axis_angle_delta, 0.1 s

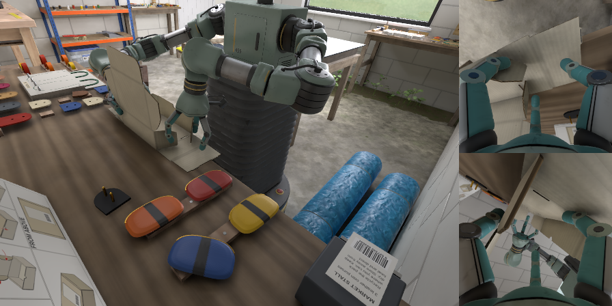R 537 -102 858, -5 90 -43, -100 -6 -1, 104, tips 0 -62 147, 48 28 146, -53 31 147. L 505 157 842, 11 -8 -99, -12 99 -9, 91, tips 0 53 147, 48 -25 146, -46 -27 146. Base. Camera 866 664 1242, -59 -55 -59, -71 70 6

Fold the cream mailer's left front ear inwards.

right position: 0.1 -0.2 -1.8; rotation: -0.06 -0.99 0.09 1.6; gripper: 12.9; thumb: 0.0 0.4 0.0; index: 5.2 0.5 -1.9; middle: 0.0 0.0 0.0
left position: 1.0 -2.7 0.0; rotation: 0.03 -0.50 -0.87 6.3; gripper: 9.0; thumb: 0.0 0.0 0.0; index: -0.3 -0.2 0.0; middle: 0.0 0.0 0.0
base: 0.0 0.0 0.0
